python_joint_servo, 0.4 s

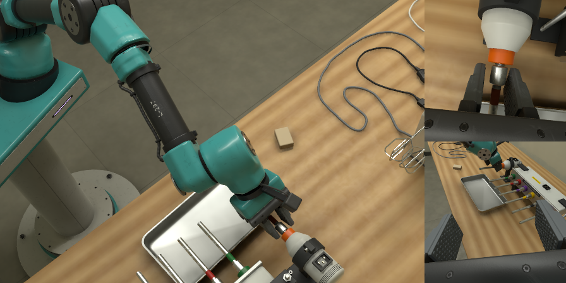R joints 22 3 121 84 51 30, 486 -303 289, 74 64 -21, 68 -67 31, 94. L joints -18 63 63 -42 32 23, 887 18 94, 54 -9 -84, -34 -93 -12, 27. Camera 1069 -340 978, -37 43 -82, 85 51 -11
right.servo_j([0.393, 0.056, 2.109, 1.466, 0.890, 0.524])
right.gripper.move(0.094)
left.servo_j([-0.317, 1.107, 1.092, -0.739, 0.566, 0.394])
left.gripper.move(0.027)

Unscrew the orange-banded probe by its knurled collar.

left.servo_j([-0.331, 1.129, 1.214, -1.428, 0.724, 0.807])
